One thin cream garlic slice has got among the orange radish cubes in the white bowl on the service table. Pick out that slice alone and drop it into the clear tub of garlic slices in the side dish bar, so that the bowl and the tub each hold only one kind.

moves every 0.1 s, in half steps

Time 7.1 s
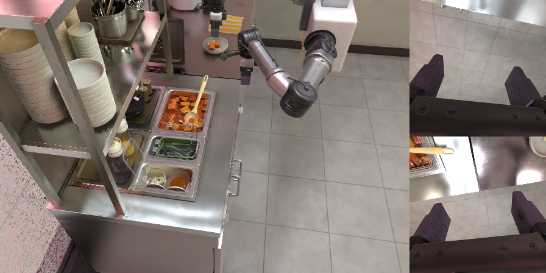C550 R501742626500600500515500599094e542708696 L532742536500600500516500599094e570710466

R500500500500500500497
R501506508500506500500
R502514520498516498492
R503522536495526497500
R504528546493534495494
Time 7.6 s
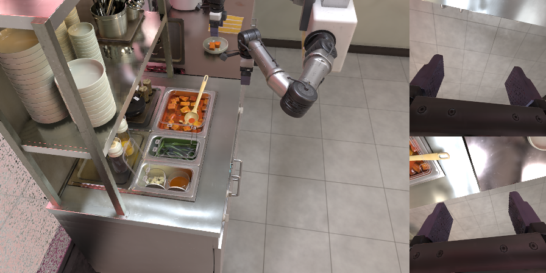C550 R502745631501600498528502596082e543710700 L532742536500600500516500599094e570710466

R505532550493538495500
R505534550493540495495
R505532548495538495500
R505532548495538495495
R503532548493538495500
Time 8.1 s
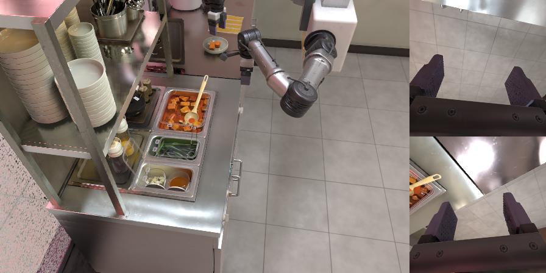C550 R503753642503600492557505582071e548716712 L532742536500600500516500599094e570710466

R503536550493538495495
R505534548493538495500e528518544
R505534548493538495496e528516540
R503536548493538495500e530516539
R503540548493538495496e529524537
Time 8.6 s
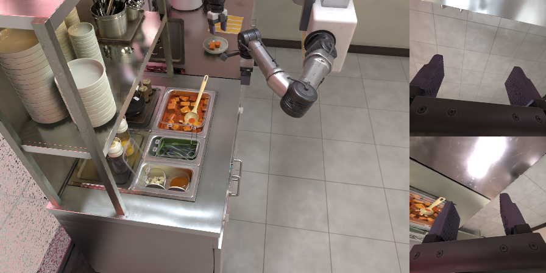C550 R504762655503599484582506557062e556721724 L532742536500600500516500599094e570710466

R505542550495538495500
R505544552495538495496
R503546552493538495500
R503546550493538495496
R503548550493540495500
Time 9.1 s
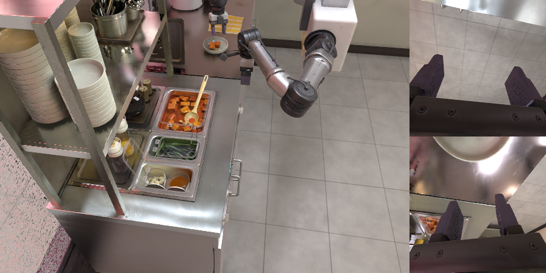C550 R505774668501597478596505526050e564728733 L532742537500600500516500599094e570710466

R503548548493540495496
R503548550495538495500
R503548550495536495500
R502540542495532497500
R502532532496526499500
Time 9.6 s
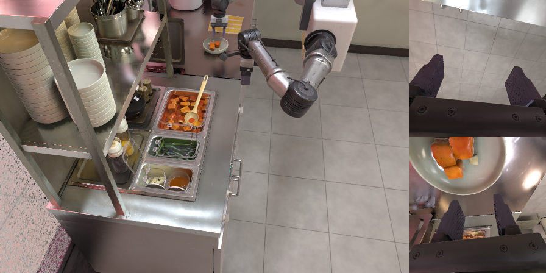C550 R505786681497596472600501490046e573734740 L532742537500600500516500599094e570710466

R501518518498516498500
R499508508
hold
hold
R502502500500498502491
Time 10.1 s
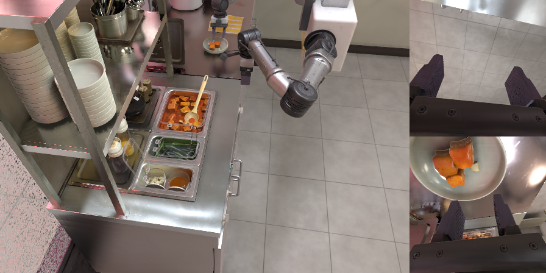C550 R505788683496596472599500485046e575736741 L532742536500600500516500599094e570710466

R502512498496498509500e512500508
R501524496491498518480
R501536496487496527500
R501542496485494529476
R501540496488496525500
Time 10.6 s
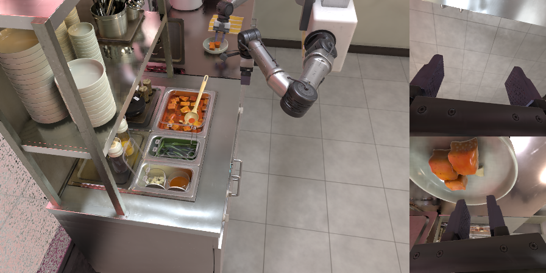C550 R506795682481591464598515488028e581740744 L532742537500600500516500599094e570710466

R499534494491498518500
R499532494
R499532496
R499532496
R499528496
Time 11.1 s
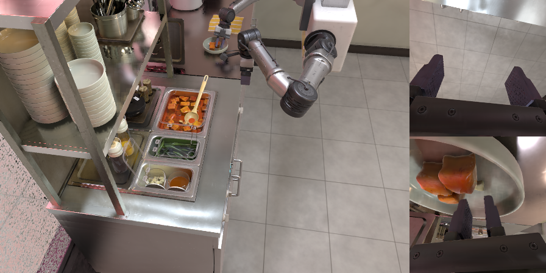C550 R505804681475588460597523488022e583744744 L532742536500600500516500599094e570710466

hold
hold
R500500500
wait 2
R498502500
R498504500
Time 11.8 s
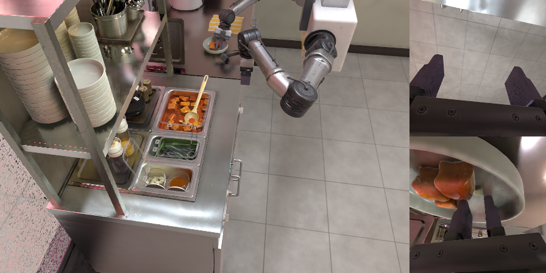C550 R505806681475588460597522488022e583746744 L532742536500600500516500599094e570710466

R498506500
R500506500500500502500
R500506500
R500506500
R500508500
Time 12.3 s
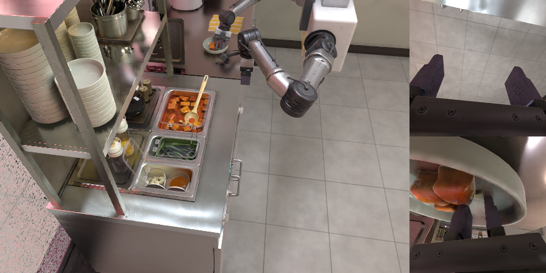C550 R505807681474588460597523488022e583746744 L532742537500600500516500599094e570710466

R500508500
R500508500
R500508500
R500500500
hold
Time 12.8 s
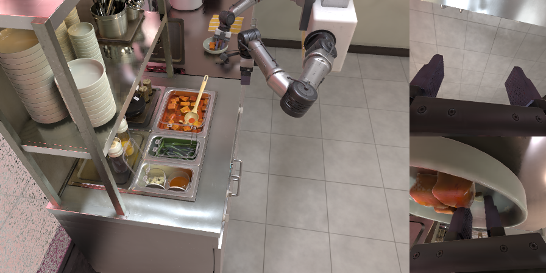C550 R505808681474588460597523488022e582747744 L532742536500600500516500599094e570710466

hold
hold
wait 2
R500500500500500498500
R498502500497500486500
R498504500498500476497
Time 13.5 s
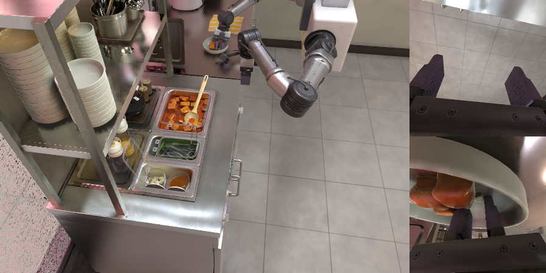C550 R505808681480589459598517488022e582747743 L532742537500600500516500599094e570710466

R498504498498500476500
R500504498497500482500
R500504498497500484500
R500504498497500484497
R500502498
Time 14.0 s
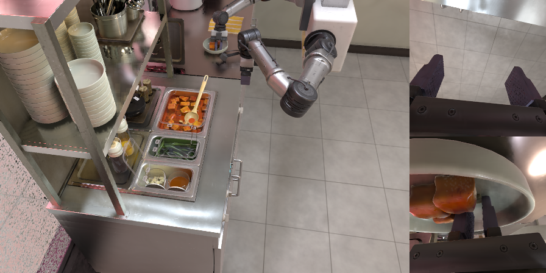C550 R505809681494590457599501488016e577748740 L532742537500600500516500599094e570710466

R500502500500500498497
hold
hold
R502498500
R502494500
R500488500
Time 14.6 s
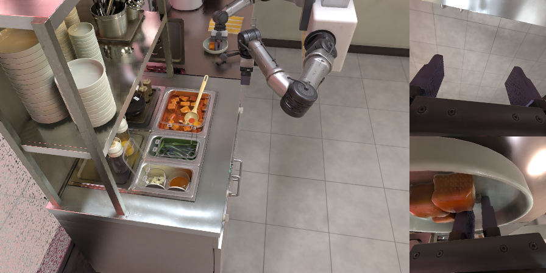C550 R505808680494590457599501488014e577747740 L532742536500600500516500599094e570710466

R498480500
R498472500
R500470500
R500472500
R500474500
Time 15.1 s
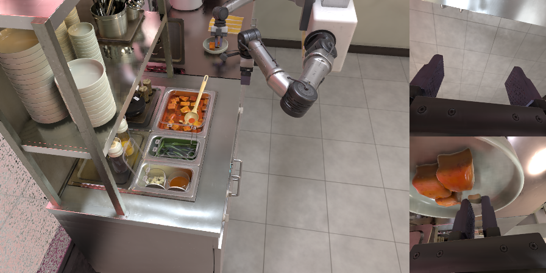C550 R505802680494590457599501488014e577745741 L532742537500600500516500599094e570710466

R500484500
hold
hold
R500484500502496500500
R500466498504490499500
R496456487506480501500e482476493
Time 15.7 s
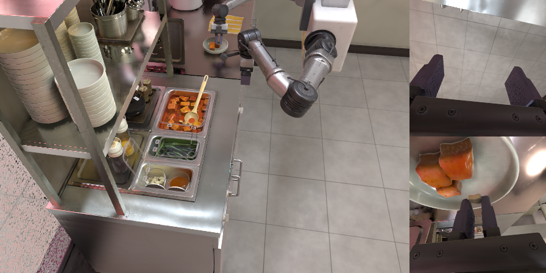C550 R505797680495591458600501491014e576742741 L532742536500600500516500599094e570710466

R493462473509472502500e468474483
R490470459511468504500
R489480453513466504500
R489484449513464504500
R489484449513464504500
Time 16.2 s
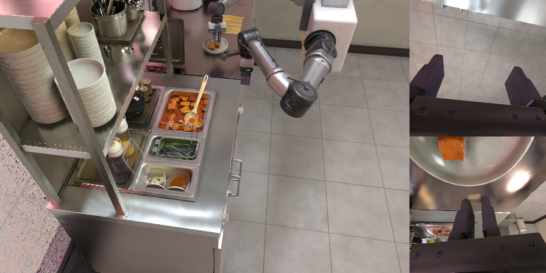C550 R503790670503594467598503519014e566738734 L532742536500600500516500599094e570710466

R489482451513466504500
R489482453513466504500
R489480453513464502500
R490480455513464502500
R488478457513466504500
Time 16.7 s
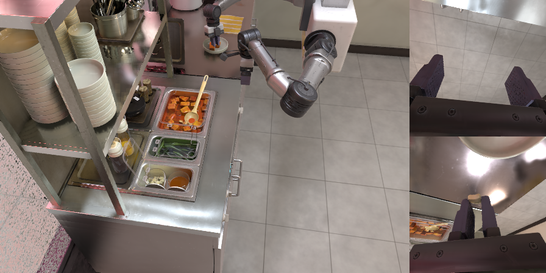C550 R500785658509598480587502550014e555734723 L532742536500600500516500599094e570710466

R488480459513468504500
R492482467511472504500
R494488477507480503500
R496494489502490502500
R499498496
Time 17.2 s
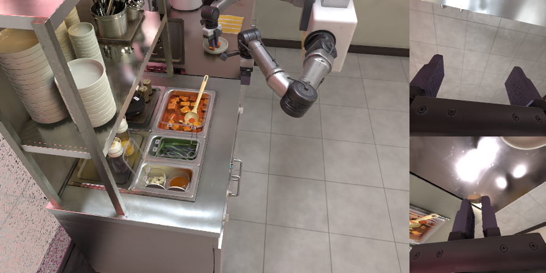C550 R498781651510599490575500566014e549731715 L532742536500600500516500599094e570710466

R500500500500500500500
hold
hold
B500504502
B500511506
B500520510
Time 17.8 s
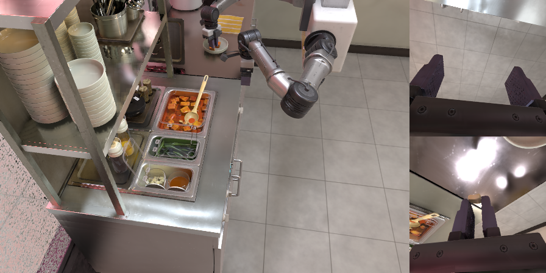C550 R497781649510599490574499567014e548731712 L532742535500600500515500599094e571710463

B500528515
B501536519
B501543523
B502550526
B503556529
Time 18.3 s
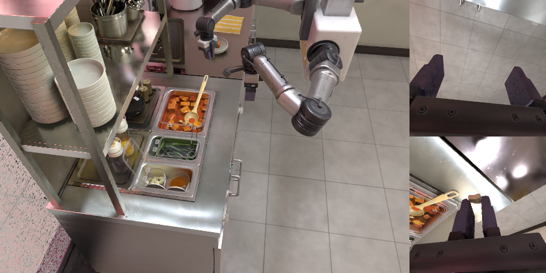C550 R491781620510599491569500572014e538731687 L534742509500600500508500600094e578710440

B505561532
B507565534
B508568536
B510571538
B513573539
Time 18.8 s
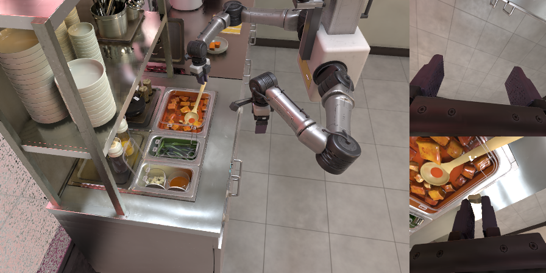C550 R483781568512599492559500580014e520731642 L539742464500600500495500600094e591710402

B516573539
B517572538
B518570537
B520567536
B521563535
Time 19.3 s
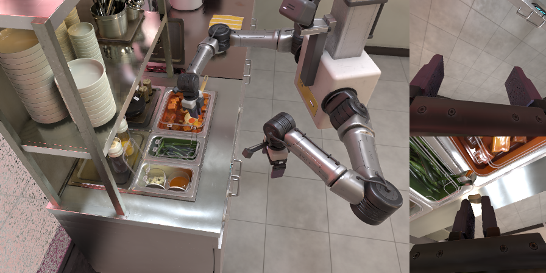C550 R476781511513599494548500588014e503731589 L546742415500600500482500598094e605710361

B520558533
B520552530
B520546527
B518540523
B515534520
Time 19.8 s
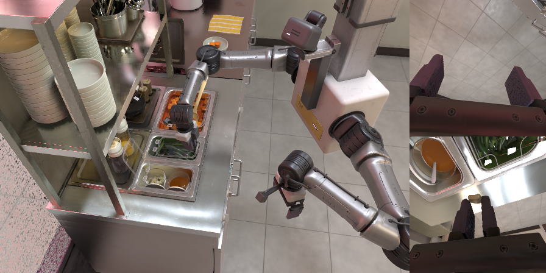C550 R472781472513599495539500592014e490731549 L551742383500600500472500596094e617710333

B512527516
B509519512
B506511507
hold
hold
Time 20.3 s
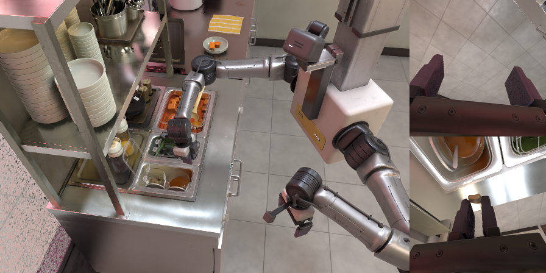C550 R471781453513599495535500594014e487731534 L554742368500600500468500595094e621710324

hold
hold
hold
R486510499500498502500
R470522501501496506500
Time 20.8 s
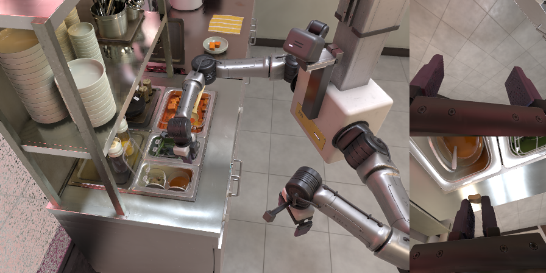C550 R470782454513599495534500594014e487731535 L554742369500600500468500595094e621710324

R451534501502492510500
R437544499504488513500
R427552499505486515500
R421556500503486518500
R421556500503486518500
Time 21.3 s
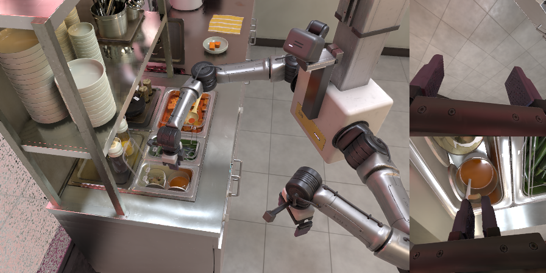C550 R454793454502600499525500597014e487736528 L554742369500600500468500595094e621710324

R427556501503488518500
R441554501503490514500e504520467
R458552502502492510500e502518469
R472552501501496506500
R482552501501498506500
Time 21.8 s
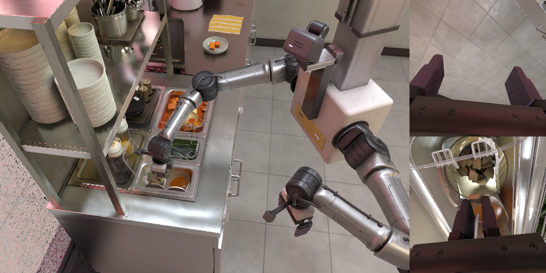C550 R440806454492600501517500599014e488742520 L554742369500600500468500595094e621710324

R488544502501498504500
R492532501
R496516501
R498506500
hold
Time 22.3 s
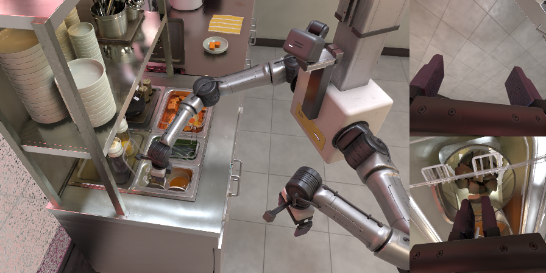C550 R438814455490599502516500599014e489746517 L554742369500600500468500595094e621710324

hold
R502500500500498502517
R502498502500498502519
R504482501
R508464501500500500526
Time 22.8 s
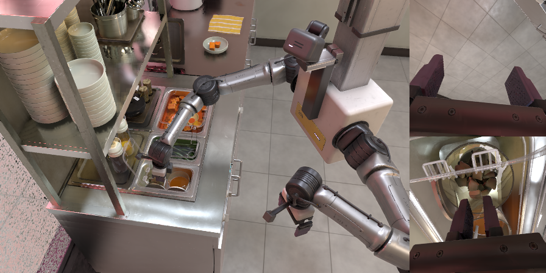C550 R439812455489599502515500599023e489745518 L554742369500600500468500595094e621710324

R516444497
R524434496500500500527
R533430494e493458526
R540436495500500498523e492458522
R544440494
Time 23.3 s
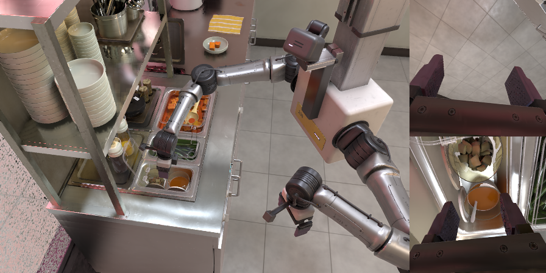C550 R446796454489599501515500599068e487736525 L554742369500600500468500595094e621710324

R542444494500502500512
R535452494
R524470496
R512486498
R504496499
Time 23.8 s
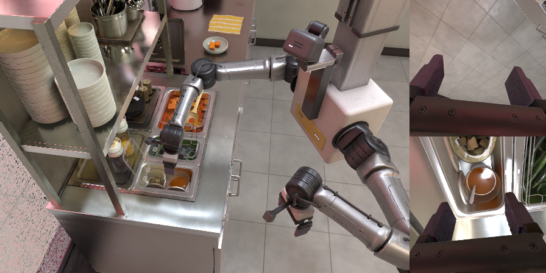C550 R453787453489599501516500599075e487731528 L554742369500600500468500595094e621710324

hold
hold
hold
hold
hold
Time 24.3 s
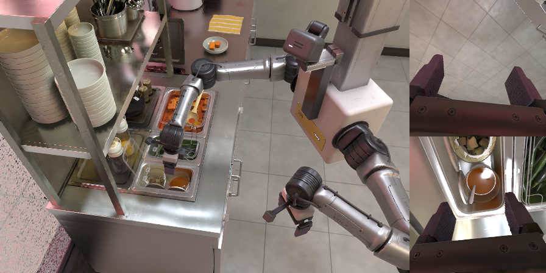C550 R453787453489599501516500599075e487731528 L554742369500600500468500595094e621710324

hold
hold
hold
hold
hold
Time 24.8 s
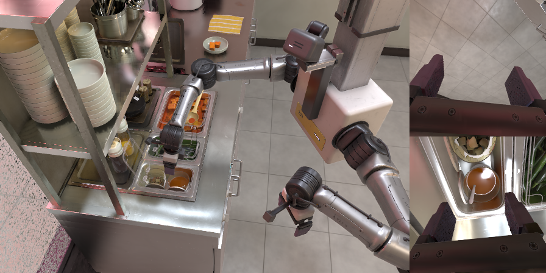C550 R453787453489599501516500599075e487731528 L554742369500600500468500595094e621710324

done
